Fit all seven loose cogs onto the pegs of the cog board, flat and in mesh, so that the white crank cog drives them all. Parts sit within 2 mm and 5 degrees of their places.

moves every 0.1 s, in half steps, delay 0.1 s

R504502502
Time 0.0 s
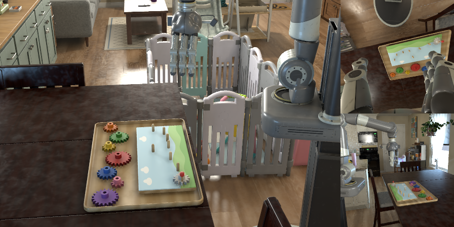C527 R512629613500600500481500402152t500408676i530590678m500590678r470590678e616542612

Ri500503499r500503499
R504500500i500513494r500513494
Ri500520490r500520490
Ri500527483r500527483
Ri500521485r500521485
Ri500513489r500513489
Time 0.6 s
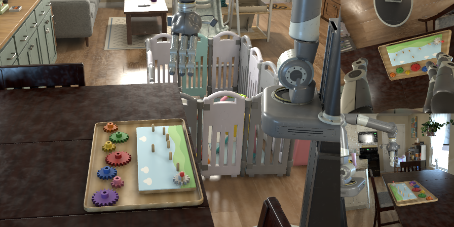C527 R512629613500600500481500402152t500407676i530610668m500590678r470610668e616542612

Ri500507494r500507494
hold
hold
B501500504
B503500516
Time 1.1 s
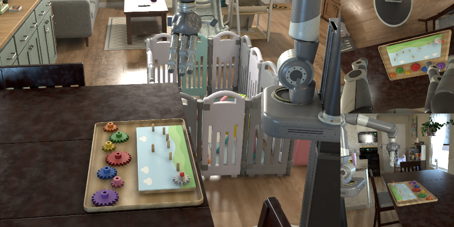C527 R512629613500600500481500402152t500407676i530625657m500590678r470625657e616542612

B506500532
B509500545
R504500498 B511501556
B512501565
R506500496 B513501568
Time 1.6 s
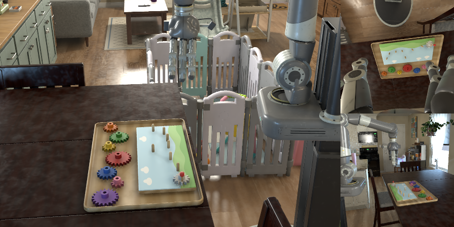C527 R509629598500600500494500400152t500407676i530625657m500590678r470625657e613542611

B513501567
B513501564
B511501558
B509501547
R504500500 B507501533
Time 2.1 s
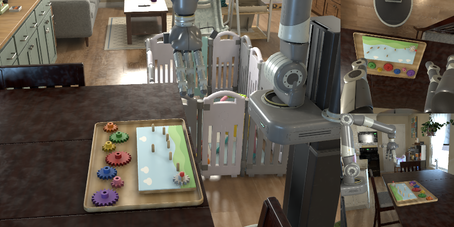C527 R510629569500600500519500402152t500407676i530625657m500590678r470625657e606542608

R502500502 B504501518
hold
R504500504
hold
hold
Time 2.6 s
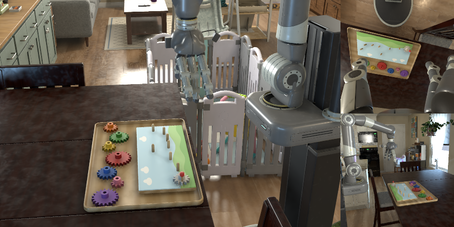C527 R511629562500600500526500403152t500407676i530625657m500590678r470625657e605542607

hold
hold
R493504512500504500500t500503500m500497500 B500500500
R481504525500510500500t500512500m500489500
R468504537500514500500m500488500
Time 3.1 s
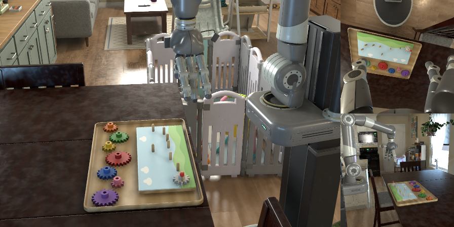C527 R509630564501600500523500403152t500410676i530625657m500588678r470625657e604542607

R458502548500518502500t500510499m500490499
R449504558500522502500t500508499m500490499
R441504566500524500500t500507500m500489500
R437504569500526500500t500507500m500488500
R439506569500526502500t500507500m500488500
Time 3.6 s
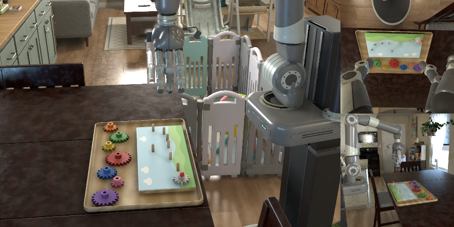C527 R495630579501600500503500400120t500425676i530625657m500569678r470625657e597542606

R441504568500526502500t500507500m500495500
R441504566502526502500t500508499m500496500
R447504558502522502500t500508499
R460504546500518502500t500499500m500495500
R475502533500514502500t500507501i500495504m500482499r500495504
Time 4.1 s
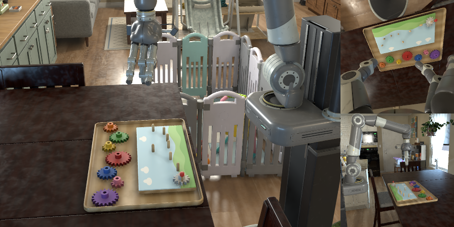C527 R478631597500600500480500402100t500436676i530625657m500559678r470625657e583544606

R485500521500508502500t500503500i500500501m500500501r500500501
R493502512t500503500m500502500
Rt500502499m500509500
hold
Rt500501500
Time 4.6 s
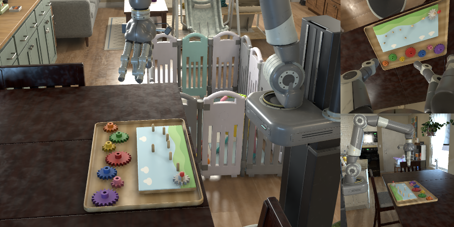C527 R475632602500600499475499403095t500439676i530624657m500557678r470624657e579545607

Rm500501500
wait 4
R506500500
hold
R506500500
hold
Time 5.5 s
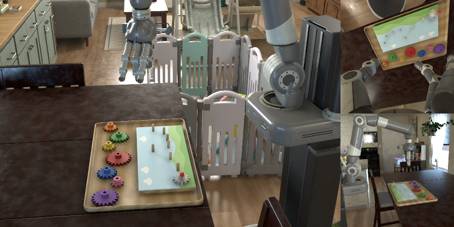C527 R475632601500600499475499403096t500439676i530624657m500558678r470624657e580544607

R504500500
hold
R500506502500504500500t500508500m500492500
R496516504500510500500t500512500m500488500
R488528507500514500500m500488500
R481540513500520500500t500507500m500488500
R475550517500526500500t500511500m500488500
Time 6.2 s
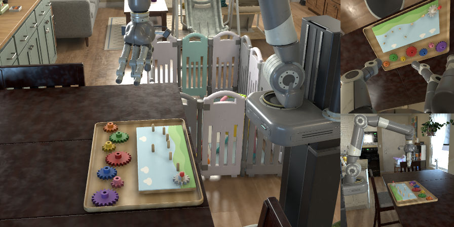C527 R473635602500600499468499405077t500448676i530624657m500548678r470624657e577545607

R471560517500530500500t500511500m500488500
R469564519502534502500t500512500m500488500
R469564519500534502500t500512500m500488500
R469564519500534502500t500512500m500495500
R467566521500534502500t500506500m500495500
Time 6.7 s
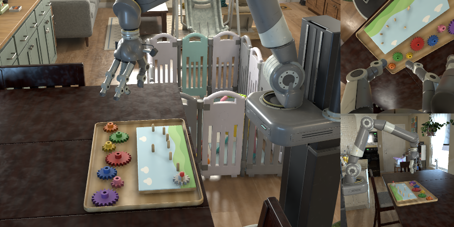C527 R464651607501600500442500419045t500462676i530624657m500530678r470624657e564549607

R467566519500534502500t500506500
R469566519500534502500t500503499m500494499
R471566519500532502500t500510497i500495505m500486495r500495505
R473568517500532502500t500502500i500501500m500501500r500501500
R475570515500534502500
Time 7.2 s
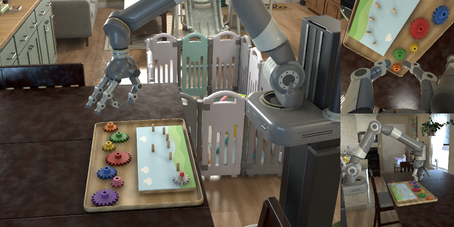C527 R455669613501600500418501442025t500472675i530624658m500521677r470624658e550557606

R480570511500534502500
R486566507500530502500m500503501
R494558506500524502500
R500544504502514502500
R502530500500506502500
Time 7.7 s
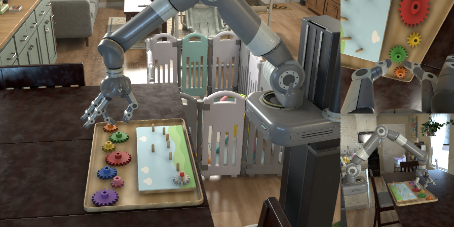C527 R449688616501600500405501469030t500473676i530623658m500526678r470623658e538565606

R502518498
R504508500500500502500
hold
hold
hold
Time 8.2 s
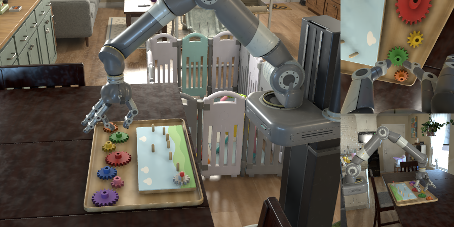C527 R449692616500600500404500472030t500473676i530623658m500526678r470623658e536567605

hold
R500516500
R498532500
R500536500
R504528500t500504500m500496500
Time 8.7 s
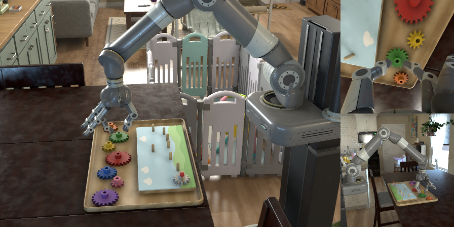C527 R448697616500600500404500471030t500473676i530623658m500526678r470623658e534568605

R504514502t500505500m500490500
R504506502t500505500m500495500
Rt500505500m500495500
R504502500t500501500m500499500
Rt500504498i500500499m500492497r500500499
Rt500508497i500496503m500485494r500496503
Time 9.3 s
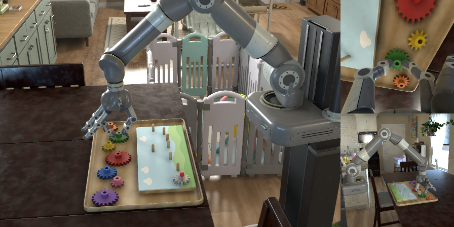C527 R448700616500600500404500471019t500477676i530623658m500520679r470623658e533570605

Rt500511496i500493506m500481493r500493506
Ri500493505r500493505
R504498500t500511496i500494504r500494504
R504486500i500495503r500495503
R504468500i500492505r500492505
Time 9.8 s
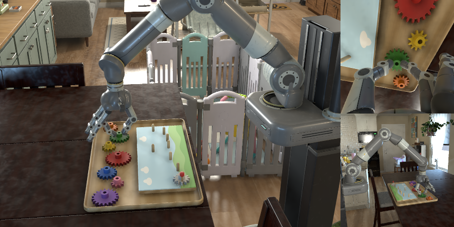C527 R448699616500600500404500471016t500478676i530611668m500517678r470611668e533570605

R506448498i500492505r500492505
R510434492i500492505r500492505
R531440469
R556456444500502500500
R569478431502504500500
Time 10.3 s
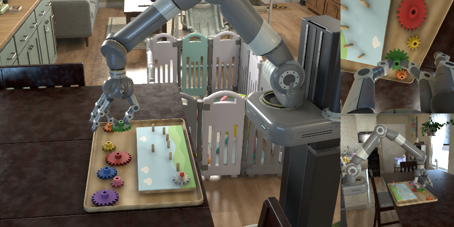C527 R453685611500600499404500472016t500478676i530601674m500517678r470601674e541563604

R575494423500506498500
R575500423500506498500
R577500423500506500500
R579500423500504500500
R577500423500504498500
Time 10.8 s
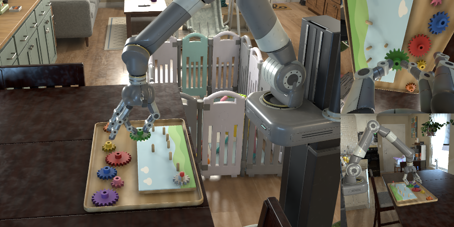C527 R473683589499600500403499477016t500478676i530601674m500517678r470601674e556553597

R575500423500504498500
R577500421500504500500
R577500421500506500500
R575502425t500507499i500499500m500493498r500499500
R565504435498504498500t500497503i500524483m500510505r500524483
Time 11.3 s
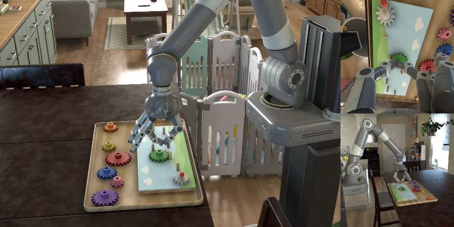C527 R493683567499600501402499482000t500485673i530601674m500505673r470601674e569548593

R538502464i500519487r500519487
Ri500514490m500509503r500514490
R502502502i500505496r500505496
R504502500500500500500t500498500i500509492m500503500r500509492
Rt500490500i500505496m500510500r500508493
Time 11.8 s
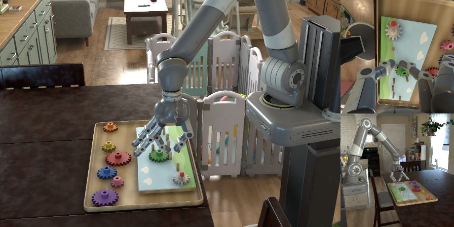C527 R499684561500600500401500483009t500483676i530620661m500515678r470619662e573547592

R504498500t500489500i500503497m500510500
R502496502r500502498
Rt500496500
hold
hold
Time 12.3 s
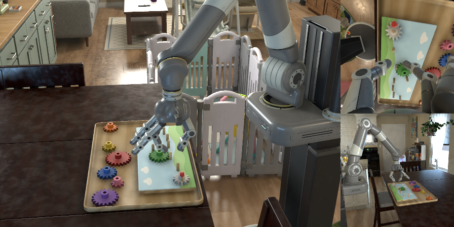C527 R499683560500600500401500483029t500472676i530624657m500525678r470625657e573547592

hold
R495504512500498500500
R485508523500494500500
R474512537500492500500
R468514547500490500500
R468514549500490500500
